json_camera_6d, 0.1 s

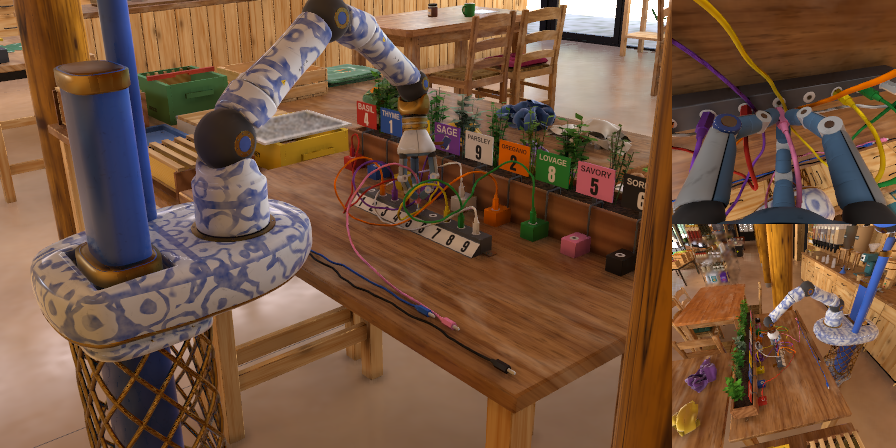R 193 -71 1758, 6 99 9, 3 9 -100, 6, tips 0 -14 145, 8 4 145, -9 4 145. Base. Camera 1505, -4 -92 -38
{"arm": {"position": [0.193, -0.071, 1.758], "rotation": [0.998, -0.064, 0.021, 0.026, 0.092, -0.995], "gripper": 0.006, "thumb": [0.000, -0.014, 0.145], "index": [0.008, 0.004, 0.145], "middle": [-0.009, 0.004, 0.145]}, "base": [0.000, 0.000, 0.000]}

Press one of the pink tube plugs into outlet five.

{"arm": {"position": [0.199, -0.069, 1.754], "rotation": [0.998, -0.064, 0.021, 0.026, 0.092, -0.995], "gripper": 0.038, "thumb": [0.000, 0.016, 0.124], "index": [-0.029, -0.016, 0.107], "middle": [0.028, -0.016, 0.108]}, "base": [0.000, 0.000, 0.000]}
